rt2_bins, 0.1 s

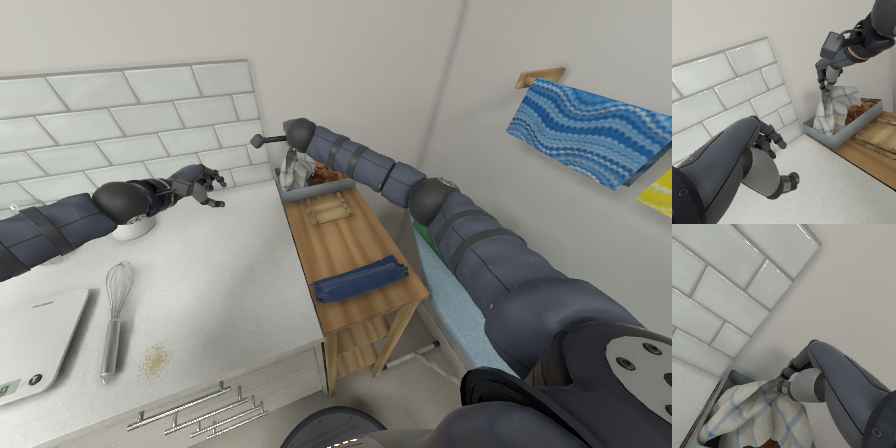R 807 -135 1082, 47 -4 -88, 88 -9 47, 0, tips 15 41 126, 17 54 126, 6 45 63, -10 43 56, -22 42 51. L 679 86 1064, 29 -43 -85, -87 25 -43, 25, tips 15 -19 124, 15 -75 125, 7 -43 74, -10 -41 66, -21 -39 59. Base. Head -20 46. Camera 126 -28 1442, 66 -24 -72, -34 -94 0

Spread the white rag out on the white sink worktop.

0 128 128 134 129 126 130 255 128 128 128 128 128 128 128 128 128 128 128 128 128 128 128 126 130 129 125 129 128 180 128 130 128 128 126 128 128 128 128 128 128 128 128 128 128 128 128 128 128 128
